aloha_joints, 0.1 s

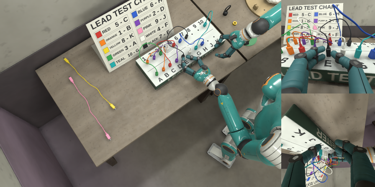R joints 69 70 -69 129 51 -49 -52, 448 -112 86, 41 44 -80, -73 68 0, 35, tips 0 -27 145, 12 26 147, -12 26 147. L joints 15 -4 -24 103 -46 -26 127, 545 26 73, 98 -18 -9, -18 -98 -5, 13, tips 0 15 145, 12 -15 146, -12 -14 146. Torso joints 455. Base. Camera 327 643 1351, 21 -24 -95, -77 -64 0
[0.263, -0.066, -0.417, 1.803, -0.804, -0.454, 2.219, 0.10, 0.000, 0.015, 0.145, 0.012, -0.015, 0.146, -0.012, -0.014, 0.146, 1.204, 1.229, -1.201, 2.252, 0.895, -0.849, -0.914, 0.28, 0.000, -0.027, 0.145, 0.012, 0.026, 0.147, -0.012, 0.026, 0.147, 0.455, 0.000, 0.000, 0.000]

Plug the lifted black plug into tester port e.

[0.209, -0.001, -0.480, 1.947, -0.718, -0.577, 2.163, 0.12, 0.000, 0.017, 0.145, 0.012, -0.017, 0.146, -0.012, -0.016, 0.146, 1.208, 1.231, -1.202, 2.253, 0.903, -0.853, -0.916, 0.28, 0.000, -0.027, 0.145, 0.012, 0.025, 0.147, -0.012, 0.026, 0.147, 0.455, 0.000, 0.000, 0.000]
